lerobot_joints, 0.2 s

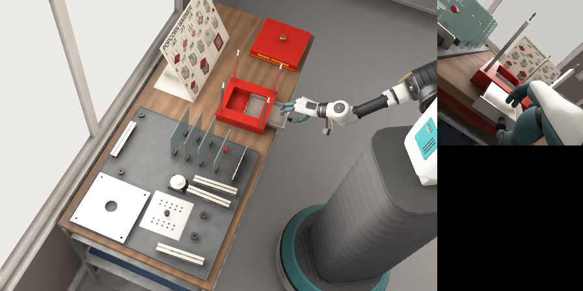R joints -38 29 98 -63 -31 104, 294 -420 45, 37 -26 -89, 80 -41 45, 50, tips 15 14 124, 24 79 125, 7 79 125, -10 41 62, -22 40 58. Torso joints 455. Base. Camera 858 590 1583, -14 -50 -86, -99 14 8
{"j1.pos": -38.0, "j2.pos": 29.5, "j3.pos": 97.7, "j4.pos": -63.1, "j5.pos": -31.0, "j6.pos": 103.5, "grip.pos": 53, "thumb_x.pos": 15.3, "thumb_y.pos": 13.7, "thumb_z.pos": 124.1, "index_x.pos": 24.2, "index_y.pos": 79.0, "index_z.pos": 125.4, "middle_x.pos": 6.6, "middle_y.pos": 79.4, "middle_z.pos": 125.3, "ring_x.pos": -10.1, "ring_y.pos": 41.0, "ring_z.pos": 62.4, "little_x.pos": -21.7, "little_y.pos": 39.8, "little_z.pos": 57.6, "t1.pos": 454.5, "forward.pos": 0.0, "left.pos": 0.0, "turn_left.pos": 0.0}

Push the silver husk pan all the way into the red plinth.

{"j1.pos": -38.4, "j2.pos": 32.5, "j3.pos": 93.2, "j4.pos": -80.0, "j5.pos": -30.0, "j6.pos": 125.0, "grip.pos": 52, "thumb_x.pos": 15.5, "thumb_y.pos": 14.1, "thumb_z.pos": 124.1, "index_x.pos": 23.4, "index_y.pos": 79.0, "index_z.pos": 125.3, "middle_x.pos": 6.6, "middle_y.pos": 80.1, "middle_z.pos": 125.2, "ring_x.pos": -10.1, "ring_y.pos": 40.8, "ring_z.pos": 63.8, "little_x.pos": -21.2, "little_y.pos": 39.5, "little_z.pos": 58.5, "t1.pos": 454.5, "forward.pos": 0.1, "left.pos": -0.1, "turn_left.pos": 0.0}
